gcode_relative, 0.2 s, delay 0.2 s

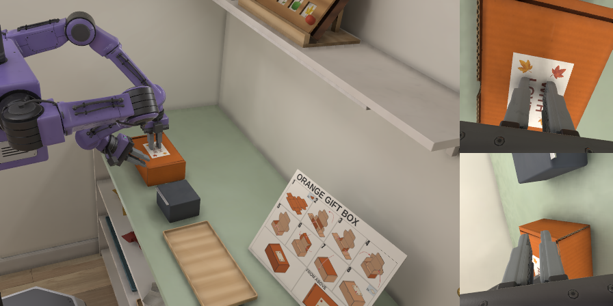R 461 -41 927, 81 -19 -55, -55 4 -83, 14. L 562 91 891, 3 1 -100, 100 -6 3, 20. Base. Camera -108 -1369 1874, 49 70 -53, 85 -52 9

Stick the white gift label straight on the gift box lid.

T2 G91 G1 X-1.7 Y-15.0 Z-4.9 A-0.4 B0.0 C0.0 S19.9
